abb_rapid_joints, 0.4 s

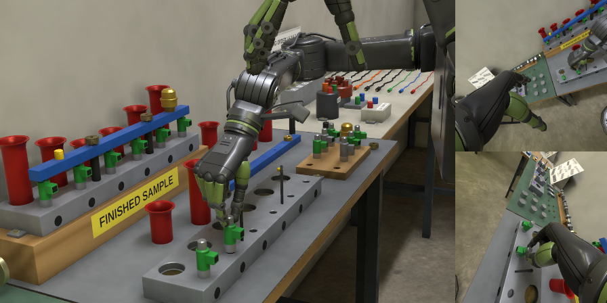R joints 86 2 -90 87 71 -54 26, 434 189 103, -1 3 -100, 44 90 2, 2, tips 16 36 124, 16 59 125, 6 45 62, -10 43 56, -22 42 51. L joints 122 85 -56 118 104 -115 36, 282 383 396, 0 0 -100, -100 0 0, 96, tips 15 12 123, 21 -106 124, 4 -106 125, -13 -107 122, -28 -104 102. Torso joints 414. Base. Camera 197 1100 519, 24 -92 -30, -97 -24 -4
T_ROB_R: MoveAbsJ [86.4,1.8,-90.4,86.9,71.2,-53.5,26.5], vmax, fine, tool0;
T_ROB_R: g_MoveTo 1.6;
T_ROB_R: Set_thumb [15.6,35.6,124.3];
T_ROB_R: Set_index [15.7,59.1,125.0];
T_ROB_R: Set_middle [6.2,45.3,62.4];
T_ROB_R: Set_ring [-10.2,42.7,56.2];
T_ROB_R: Set_little [-21.8,41.6,51.1];
T_ROB_L: MoveAbsJ [121.5,84.8,-56.4,117.8,103.5,-115.0,35.9], vmax, fine, tool0;
T_ROB_L: g_MoveTo 96.0;
T_ROB_L: Set_thumb [15.1,12.0,123.1];
T_ROB_L: Set_index [21.1,-105.7,124.2];
T_ROB_L: Set_middle [4.0,-106.2,125.3];
T_ROB_L: Set_ring [-12.5,-106.9,121.5];
T_ROB_L: Set_little [-28.1,-104.4,102.2];
Set_torso [413.6];
Set_base [0.0,0.0,0.0];

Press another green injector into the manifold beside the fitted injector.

T_ROB_R: MoveAbsJ [85.6,1.5,-90.4,85.6,72.9,-53.3,23.3], vmax, fine, tool0;
T_ROB_R: g_MoveTo 0.0;
T_ROB_R: Set_thumb [17.1,49.6,119.5];
T_ROB_R: Set_index [17.6,46.9,120.3];
T_ROB_R: Set_middle [6.1,45.2,62.3];
T_ROB_R: Set_ring [-10.5,42.2,55.7];
T_ROB_R: Set_little [-21.4,41.6,51.1];
Set_base [0.0,0.1,0.0];
